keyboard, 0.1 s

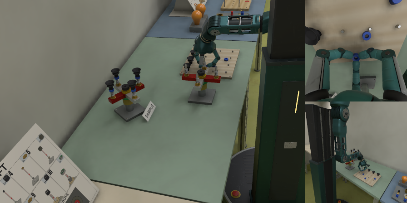R 143 849 1383, 0 100 0, 59 0 -81, 16, tips 0 -17 136, 14 8 135, -14 8 135. Base. Camera 877, -7 59 81, 99 12 0

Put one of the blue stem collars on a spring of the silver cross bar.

> a1 r16 s4 q1 x15
